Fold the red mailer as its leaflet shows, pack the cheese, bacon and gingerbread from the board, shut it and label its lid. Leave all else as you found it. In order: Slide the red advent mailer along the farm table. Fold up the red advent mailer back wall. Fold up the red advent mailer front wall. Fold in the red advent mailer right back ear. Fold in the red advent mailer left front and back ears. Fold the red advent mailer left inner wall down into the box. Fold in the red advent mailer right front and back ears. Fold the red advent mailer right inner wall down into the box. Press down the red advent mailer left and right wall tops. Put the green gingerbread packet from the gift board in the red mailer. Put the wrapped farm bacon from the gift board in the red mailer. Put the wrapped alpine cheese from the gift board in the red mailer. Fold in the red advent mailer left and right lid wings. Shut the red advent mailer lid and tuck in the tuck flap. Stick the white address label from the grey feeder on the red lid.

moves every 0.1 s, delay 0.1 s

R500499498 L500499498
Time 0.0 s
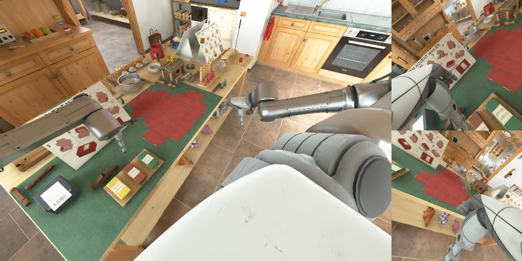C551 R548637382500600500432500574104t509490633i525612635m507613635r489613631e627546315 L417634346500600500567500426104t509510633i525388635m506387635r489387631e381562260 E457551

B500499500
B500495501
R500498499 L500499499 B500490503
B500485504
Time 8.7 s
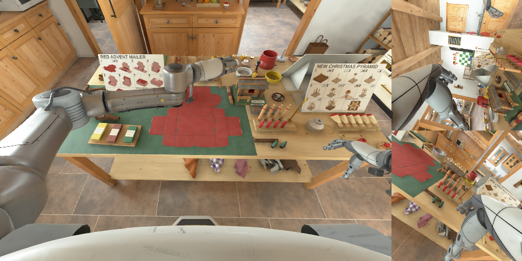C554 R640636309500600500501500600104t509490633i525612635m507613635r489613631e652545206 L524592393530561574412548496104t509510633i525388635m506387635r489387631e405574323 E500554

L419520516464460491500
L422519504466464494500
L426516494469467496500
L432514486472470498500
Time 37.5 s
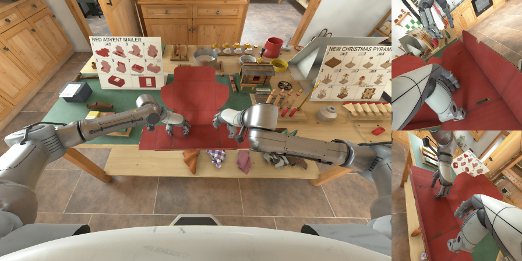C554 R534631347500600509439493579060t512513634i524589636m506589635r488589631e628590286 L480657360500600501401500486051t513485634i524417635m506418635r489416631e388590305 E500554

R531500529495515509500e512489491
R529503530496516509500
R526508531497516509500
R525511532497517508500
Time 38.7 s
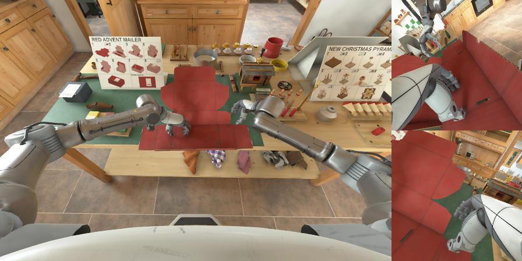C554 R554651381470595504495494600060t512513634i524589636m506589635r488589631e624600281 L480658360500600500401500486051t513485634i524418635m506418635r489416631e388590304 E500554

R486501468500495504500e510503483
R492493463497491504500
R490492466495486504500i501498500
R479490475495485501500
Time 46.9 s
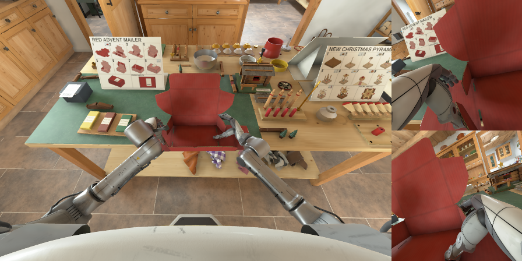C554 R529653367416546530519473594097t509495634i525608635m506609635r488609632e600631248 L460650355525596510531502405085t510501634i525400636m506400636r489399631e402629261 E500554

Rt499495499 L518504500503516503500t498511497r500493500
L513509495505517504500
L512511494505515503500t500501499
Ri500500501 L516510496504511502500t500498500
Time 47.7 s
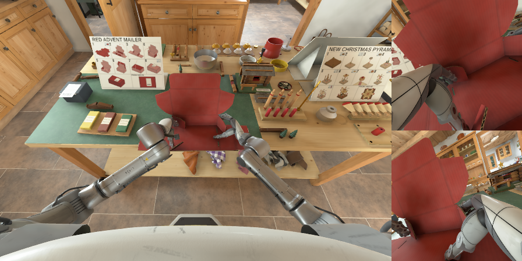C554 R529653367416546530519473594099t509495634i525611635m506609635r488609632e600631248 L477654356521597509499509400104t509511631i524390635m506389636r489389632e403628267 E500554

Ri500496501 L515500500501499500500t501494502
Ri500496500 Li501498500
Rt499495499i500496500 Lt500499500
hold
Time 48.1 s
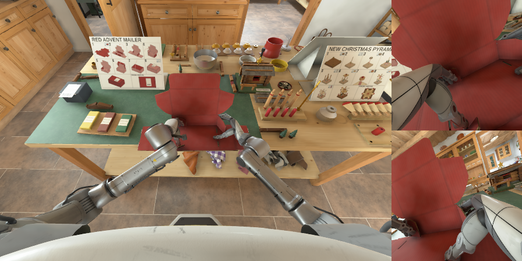C554 R529653367416546530519473594098t509494633i525608635m506609635r488609632e599632248 L482654356521597510500510401098t510503634i525389635m506389636r489389632e408630268 E500554

Rt499496499
Lm500499499
Rt499496499 Li499499499
Rt499496500i500499501
hold
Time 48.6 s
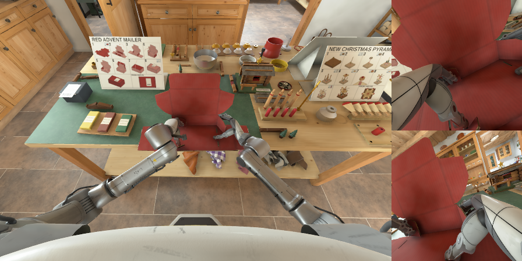C554 R529653367416546530519473594097t510495633i525608635m506609635r488609632e600631248 L482654356521597510500510401097t510503634i525392636m506390635r489389632e408630268 E500554

Ri501499501
L499496499501500500500t500498501m500502500r500501500
Rt499494498i501498500 L494481496504500500500t501497500i501499499m500505500r500504500e491497499
L489464492508500500500i501503499m500509500r500508500e485495497
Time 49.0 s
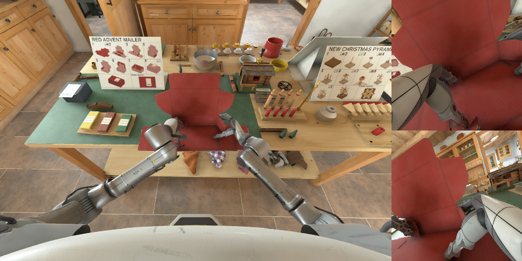C554 R529653367416546530519473594097t510496635i525609636m506609635r488609632e599632248 L482653356521597511500512401094t510502635i524394637m506391635r489389632e408630268 E500554

Rt499499500i500498501m500499500r500498500 L486456489509500500500t501497499i501505499m500505500r500510500
Rt499504501i500497501m500498500r500495500 L485459486507500500500t500499499m500505500r500504500
Rt499502501i500497501 L480475479506500501500t500498499i500499498m500504500r500504500
Rt499502500r500496500 L474494472505499503500t500498500i500502499
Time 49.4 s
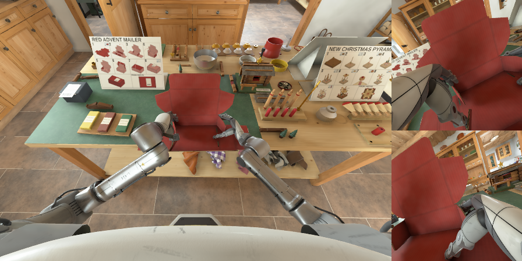C554 R529653367416546530519473594096t510496635i525610636m506608635r488607632e600631248 L477638352521595522500522402084t511498634i525399636m506398635r489398632e402628266 E500554

Rt499502500 L470509466505499504500t500493500i499503500e474497455
Rt499502500 L468517462505499505500t500499500i500502500e473495447
Rt499501500 L467521461505498505500e474492441
Rt499500500i500498500 L468521461504498505500
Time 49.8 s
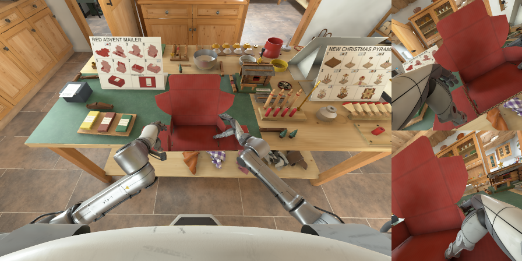C554 R529653367416546530519473594094t510497635i525608636m506607635r488603632e600631248 L463639338515594531500531405077t511495634i525401635m506401635r489400632e391626249 E500554

Rt499499500i500499500 L468523463504499505500
L468526467504499504500
Rt499498499 L470533477503499503500
Rt499498499 L472540488e493487467
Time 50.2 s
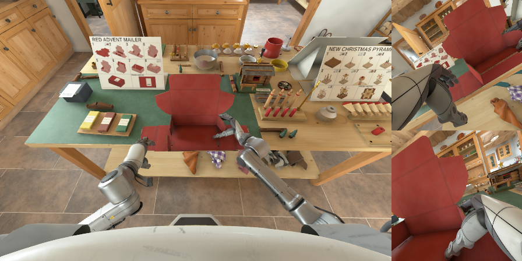C554 R529653367416546530519473594094t510497635i525608635m506607635r488603632e600631248 L449649324509593537500537407079t511496634i525401635m506401635r489400632e383621224 E500554

Rt499500499i500498500 L475546497e498492479
Rt499499500 L479549501e506500485
Rr500499500 L487549503e515509490
L495547506e520514496
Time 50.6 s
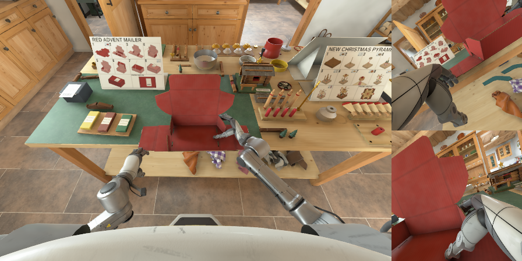C554 R529653367416546530519473594094t510497635i525607635m506607635r488603632e600631248 L440668323508593537500537407079t511496634i525401635m506401635r489400632e382618213 E500554

Rt499498499 L499534513e517514507
Ri500500501 L499517518e508510514
L498490513499501498500e490497515
L499468506499501496500e475485512
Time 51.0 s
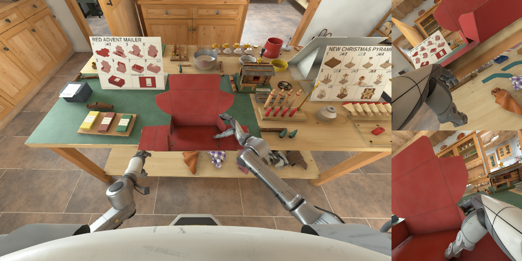C554 R529653367416546530519473594094t510497635i525608635m506607635r488602631e600631248 L439680327508592537500537407079t511496634i525401635m506401635r489400632e388623215 E500554

Rt500498499i500498500 L501457501499502494500
L506456501498503492500
L513458502498504491500
L519460503499504490500
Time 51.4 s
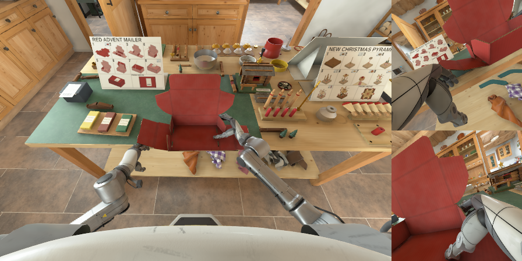C554 R529653367416546530519473594095t510497634i524609635m506607635r488602631e600631248 L441663329518592534500535406079t511496634i525402635m506401635r489400632e378616220 E500554

L522462504500503488500e489492514
L524463504500502486500
L525466504500502485500i500499500
L525470505501500486500
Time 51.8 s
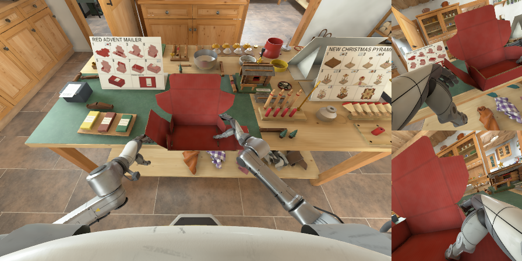C554 R529653367416546530519473594095t510497634i524609635m506607635r488602631e600632248 L451647330536587533503534406079t511496634i525402635m506401635r489400632e373613225 E500554

L524481506503495487500
L523491507505490487500
L523498508506488488500e554536479
L523502508505487489500
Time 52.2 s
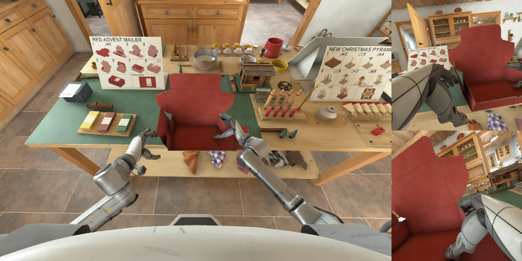C554 R529653367416546530519473594095t510497634i524609635m506607635r488602631e600632248 L461639332549577541518537409079t511496634i524402635m506401635r489400632e383621224 E500554

L522503510505488490500
L520502512506490491500
L515501518506497496500
L509500523505504501500
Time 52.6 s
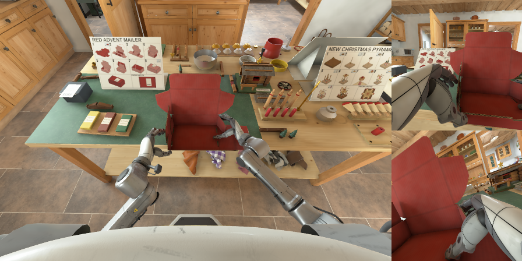C554 R529653367416546530519473594095t510497634i524609635m506607635r488602631e599632248 L470640337551567554537539416080t511497634i524401635m506401635r489400632e407633216 E500554

R499508500 L506499520503510506500i501499500
L507499514501512509500
L508499508498513512500e458485543
L509499505496512514500i502501501e457481547
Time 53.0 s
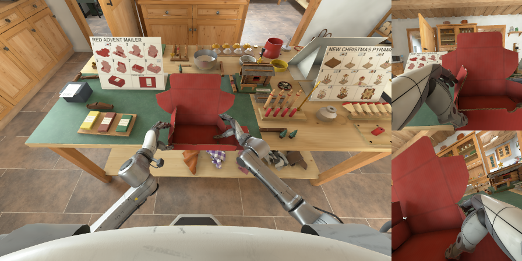C554 R529653367416546530519473594095t510497634i524609635m506607635r488602631e599632248 L473639344552570549521545413082t511499633i524399635m506401635r489400632e403633227 E500554

L509500504495512515500t500497501i502502501
L509501504494512515500i502503501
L509501503493511515500t501495501i502504501
L509503502492510516500i501504500
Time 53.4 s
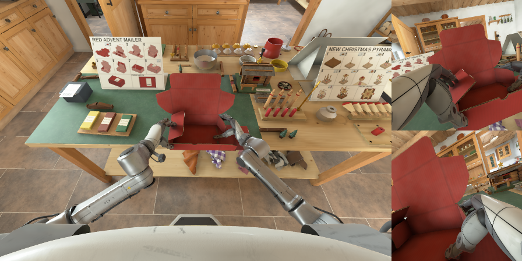C554 R529653367416546530519473594095t510497634i524610635m506607635r488602631e599632248 L475639345544581538501543410084t510500634i525399636m506401635r489400632e388625246 E500554

L509504502492510516500t501494501
L509504502491509516500t501493501
L508505502490509516500i499499500m501502501
L508505502490508516500t501493500i499498500e501479547
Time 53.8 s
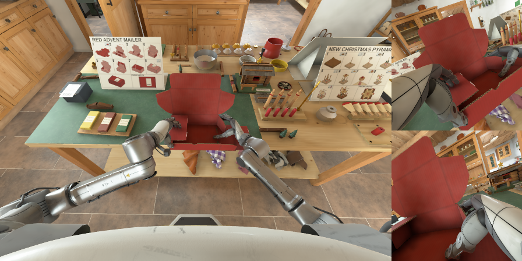C554 R529653367416546530519473594095t510497634i524610635m506607635r488602631e599632248 L479641346527594523478529407080t511498634i526403636m506400635r489400632e384617265 E500554

L507506502490506516500m501502501e506482544
L505508501490505516500r500502500
L503507500493503511500
Lm500502501
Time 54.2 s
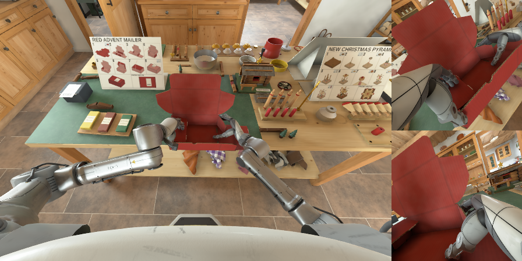C554 R529653367416546530519473594094t510497634i524609635m506607635r488602631e599632248 L480643346507599512466514407078t511496634i525402636m507401636r489398631e386610282 E500554

Lm499500500r500504501
hold
Lr500505501
L500503500498500500500t500497500
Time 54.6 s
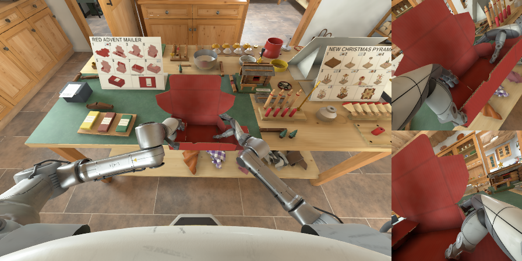C554 R529653367416546530519473594094t510497634i524609635m506607635r488602631e599632248 L480643346505599511466512407077t511495634i525402636m506402636r489399631e387610284 E500554

Lr500505501
Lt500498500r500505501
L499502499
Lt500499500
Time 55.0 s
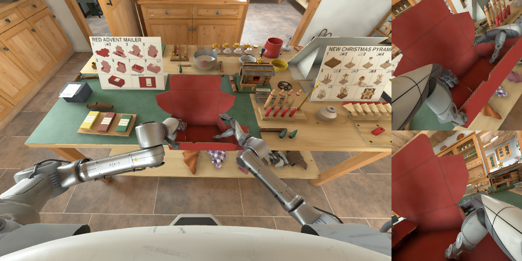C554 R529653367416546530519473594094t510497634i524609635m506607635r488602631e599632247 L480643346505599510466511407077t511495634i525402636m506402636r489400632e388609285 E500554

Lr500504500
hold
Lt500499500
Lt500500501r499503500
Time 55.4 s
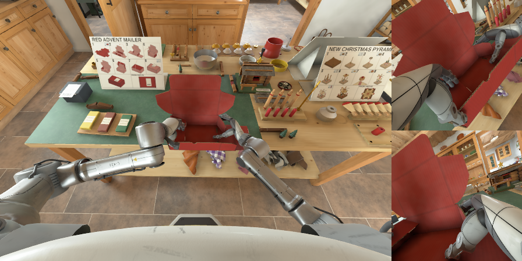C554 R529653367416546530519473594094t510497634i524609635m506607635r488602631e599632247 L480643346505599510466511407077t511495634i525402636m506402636r489401631e387609285 E500554

Lt500501500
L501503502495501502500
L502503505490503505500
L504503507487504506500r500502500
L504502507486504506500
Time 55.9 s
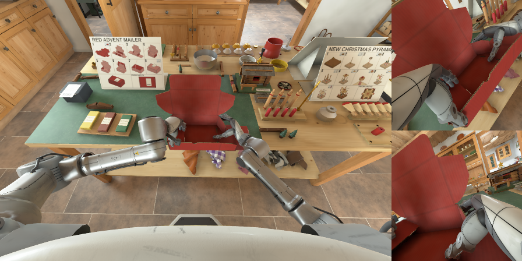C554 R529653367416546530519473594094t510497634i524609635m506607635r488602631e599632248 L481644347501600502462502407081t511499634i525402636m506402636r488404631e389607289 E500554

L503499507484504507500r500499500
L501496506482505508500t501495501
L499494506483507508500t501494501r500498501
L498493506485510507500t501496501m500501500r500501501
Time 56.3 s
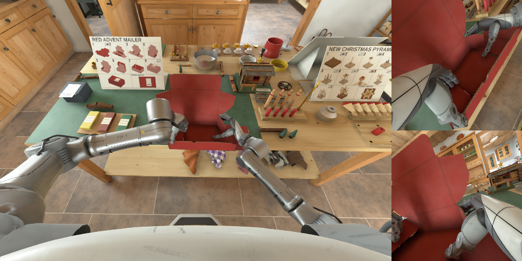C554 R529653367416545531519473594094t510498634i524609635m506607635r488602631e599632247 L482643348490597480457478412082t510500633i525402636m506402636r489403631e394600301 E500554

L497495506489514506500t500498500i500499499m500500499
L496498505493517504500t500493500i499504500m500503499r499503500
L495500504496519502500t500491500i499505500
L495501504498519501500t500489500i500507500m500504500r499503500
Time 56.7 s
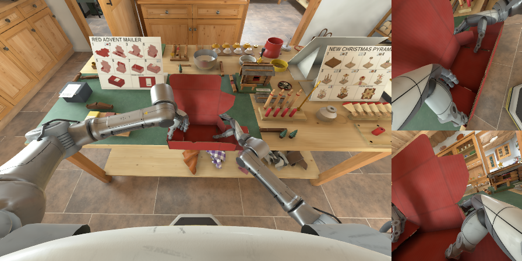C554 R528653367416545531520473594094t510498634i524609635m506607635r488602631e598632247 L480641350477593471442463427075t511494634i525403635m506403635r489406632e397592309 E500554

L496502504500519500500t500490500i500507500m500505500
L497502504500519500500t500490499i500508500m500507500
L496502504500519500500t499503500i500501500m500502500
L495501503500519500500i500498500
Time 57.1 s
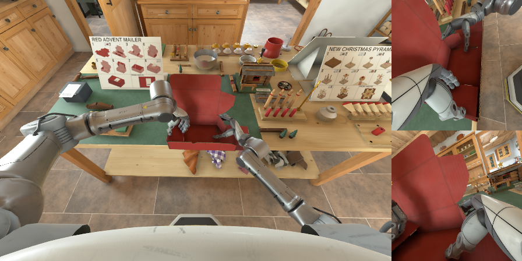C554 R529653367416545531520473594094t510498634i524609635m506607635r488602631e599632247 L479642352470593477427463443057t513483634i524411635m506409635r489409631e396588311 E500554

L495501503500519498500t499508500r500498500
L495501503501519497500t500502500i501500500m500501500r500499500
L495502503502518494500i500501500
L494504503502516492500r500501500
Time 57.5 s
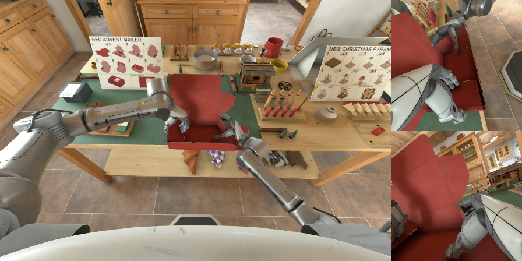C554 R529653366416545531520473594094t510498634i524609635m506607635r488602631e599632247 L477642354468594489411466469063t512489634i525410635m506409635r489408631e394585312 E500554

L494507503502515490500t501497500i500503500m500503501r500504500
L496508504502515487500t500494500i500503500m500501501r500506500
L496509503502513486500t501483498i500509499m500504500
L496511503501512486500t502475496i499514498m500506499r500505500
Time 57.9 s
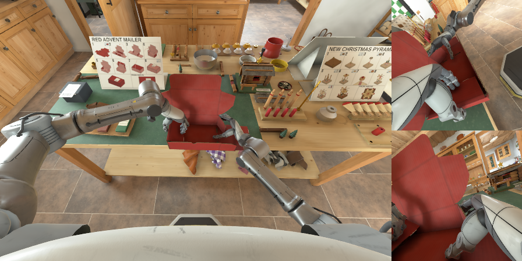C554 R529653366416545531520473594094t510498634i524609635m506607635r488602631e599632247 L476645356482598498402482489056t513485634i525413635m506412635r489413631e389585309 E500554

L496512502500510485500t502471493i499516497m500509498r500505500
L497512502500508484500t502469491i499514497m500510498e493506490
L500511500500505494500t502471492i499512498r500502500
L504511497500502508500t502469491i499515497m500509499r500502500
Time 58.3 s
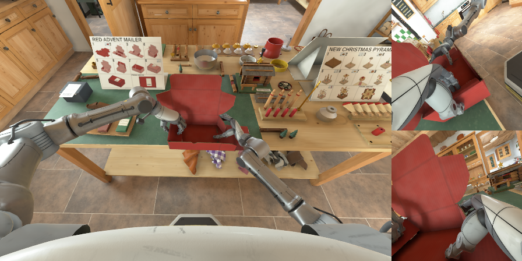C554 R529653367416546531519472594094t510498634i524609635m506607635r488602631e599632247 L474649357502600500400502503032t515472632i524426633m506422633r489418631e385587304 E500554

L506511496500500513500t502471491i499515497m500508499r500505500
L506511497500500510500t502471490i499513497m500508499r500509500
L504510498500500503500t503471490
L501511498499500497500t503471489
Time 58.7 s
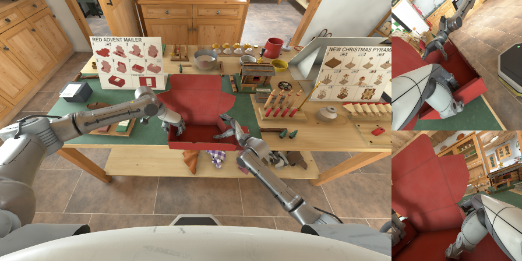C554 R529653367416546530519472594094t510498634i524610635m506607635r488602631e599632247 L474651357487599501401487503020t515469632i524435632m506431632r489425632e388585307 E500554

L499512498499500493500t503470489
L498514498499500491500t503470489
L498514498499500491500t503471489
L497514498499500491500t502471489
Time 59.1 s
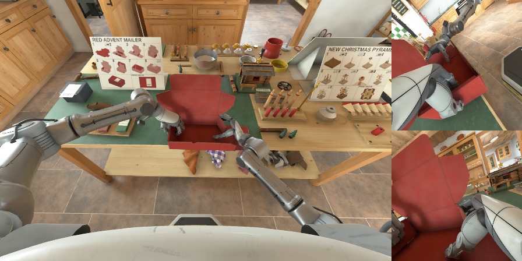C554 R529653367416546531519472594094t510498634i524610635m506607635r488602631e599632248 L473652358498600501400498503019t516468632i524434632m506432632r489428631e386587305 E500554

L497514498498500491500t502472489
L497514498498500490500t502473490
L496514498499500491500t502474491
L496514498499500491500t502475491
